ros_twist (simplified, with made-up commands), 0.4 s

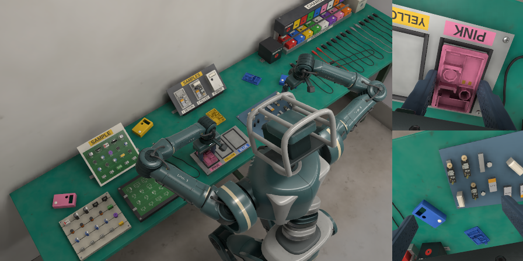R 345 -392 163, 22 -13 -97, 1 99 -13, 110. L 371 72 34, 0 1 -100, 0 100 1, 53. Base. Camera -361 623 1474, 49 -33 -81, -60 -80 -3

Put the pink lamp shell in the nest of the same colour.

right_twist: {linear: {x: 0.000, y: 0.000, z: 0.000}, angular: {x: 0.00, y: 0.00, z: 0.00}}
right_gripper: {position: 0.110}
left_twist: {linear: {x: 0.000, y: 0.001, z: -0.008}, angular: {x: 0.00, y: 0.00, z: 0.00}}
left_gripper: {position: 0.051}
cmd_vel: {linear: {x: 0.000, y: 0.000}, angular: {z: 0.000}}
